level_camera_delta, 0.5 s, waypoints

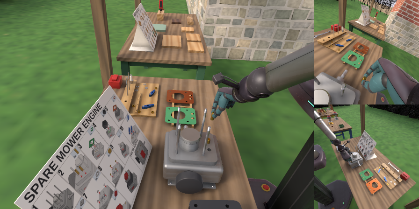R 219 458 587, -26 97 2, 6 -1 100, 1, tips 15 35 124, 16 57 125, 6 44 65, -10 42 58, -21 41 52. Base. Camera 628, 1 59 81, 100 -3 0

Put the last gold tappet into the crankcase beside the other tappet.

R475519388501501499500t501508498i501492497m500500501r500500500l500500500 B500500500
